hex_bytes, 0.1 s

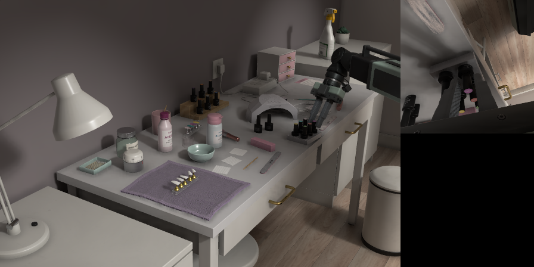R 415 656 1720, -41 84 -35, 66 0 -75, 24. Camera 709, 0 38 93, 100 0 0

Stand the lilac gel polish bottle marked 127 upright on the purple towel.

800800800800800800FF8
